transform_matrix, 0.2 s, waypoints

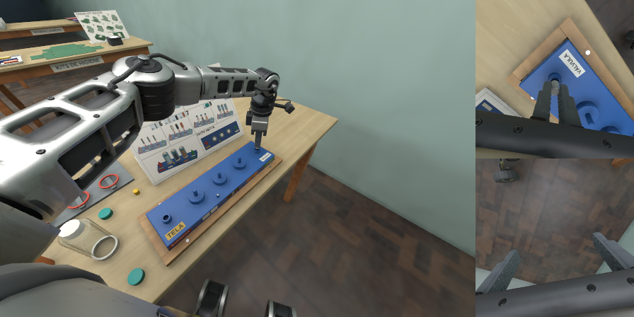R 330 -430 228, 1 0 -100, 100 9 1, 110. L 574 67 83, 0 0 -100, -100 -9 0, 12. Base. Head 15 46. Camera 118 21 465, 67 18 -72, 26 -97 0
right matrix: -0.086 0.996 0.006 0.330 0.996 0.086 0.004 -0.430 0.004 0.006 -1.000 0.228; gripper: 0.110
left matrix: 0.090 -0.996 0.005 0.574 -0.996 -0.090 0.002 0.067 -0.002 -0.005 -1.000 0.083; gripper: 0.012
base: 0.000 0.000 0.000
head: 0.259 0.800

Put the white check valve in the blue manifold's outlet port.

left matrix: 0.090 -0.996 0.011 0.573 -0.996 -0.090 0.002 0.067 -0.001 -0.011 -1.000 0.071; gripper: 0.009
head: 0.258 0.799
